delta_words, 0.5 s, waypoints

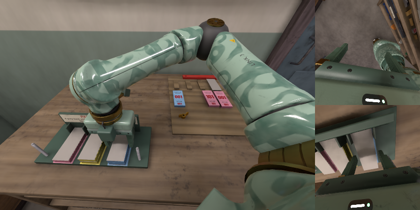R -118 331 201, -1 100 0, 100 1 -4, 62. L -436 329 -175, 0 100 0, 80 0 60, 110. Base. Head -37 41. Camera 387, 0 66 75, 100 0 0

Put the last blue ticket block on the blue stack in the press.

R right 1 up 29 away 2 L right 0 B500500500
